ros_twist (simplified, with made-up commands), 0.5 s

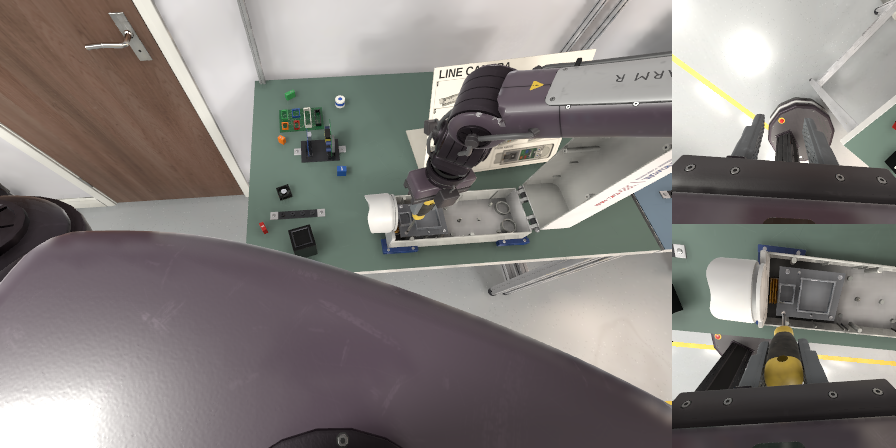R 442 -56 1053, 0 0 -100, 58 -82 0, 31. L 108 539 1054, -1 0 -100, 87 -50 0, 44. Base. Head 20 66. Camera 110 24 1600, 38 14 -91, 34 -94 0

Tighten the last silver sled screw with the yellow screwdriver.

right_twist: {linear: {x: 0.005, y: -0.001, z: 0.001}, angular: {x: -0.01, y: 0.01, z: 2.11}}
right_gripper: {position: 0.000}
left_twist: {linear: {x: 0.000, y: 0.000, z: 0.000}, angular: {x: 0.00, y: 0.00, z: 0.00}}
left_gripper: {position: 0.044}
cmd_vel: {linear: {x: 0.000, y: 0.000}, angular: {z: 0.000}}
head: {pan: 0.00, tilt: 0.00}
